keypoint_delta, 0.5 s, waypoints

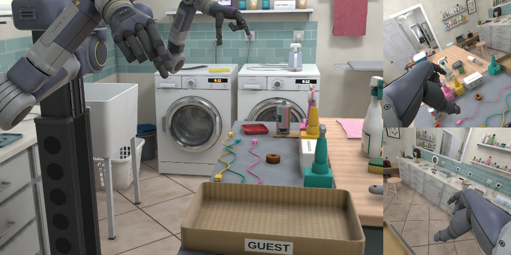R -51 114 818, 48 86 -19, 14 -28 -95, 57, tips 15 -4 125, 15 92 126, 6 44 75, -10 40 66, -21 39 60. L 142 118 1583, 19 90 -40, -90 32 28, 60, tips 15 4 125, 15 -97 125, 6 -44 74, -10 -40 67, -21 -39 60. Base. Camera 517, -1 27 96, 100 2 0

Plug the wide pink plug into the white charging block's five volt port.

R499500500505491470497508530t500522500i500478500m500500500r500499500l500500500 L499562463535503555469529553t500478500i500525500m500501500r500500500l500500500 B499500500
